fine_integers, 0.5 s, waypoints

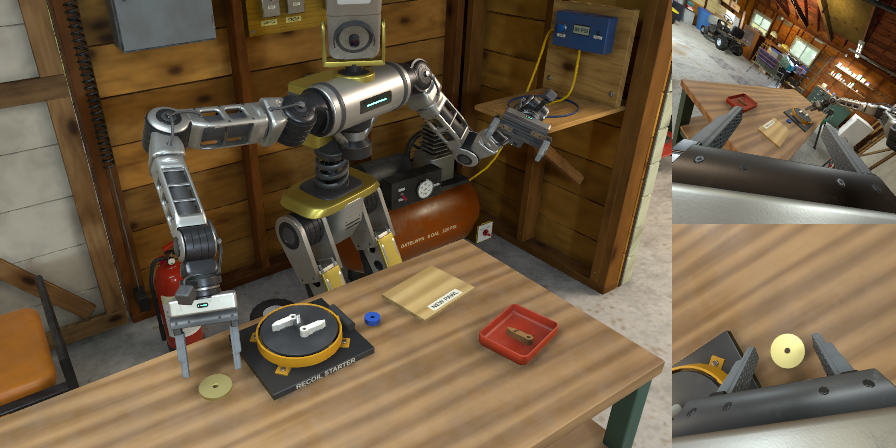R 321 -688 54, 40 -28 -87, -57 -82 0, 76. L 431 108 236, 28 -96 -7, -90 -29 32, 110. Base. Camera 1015 -1079 745, -61 62 -49, 73 69 -4
32135,-68820,5405,27636,-8730,7282,7564,43129,10789,23601,15763,-8154,11444,11000,0,0,0

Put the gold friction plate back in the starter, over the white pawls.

32119,-68855,1647,27643,-8708,7282,7564,43118,10792,23588,15760,-8153,11446,11000,1,0,0
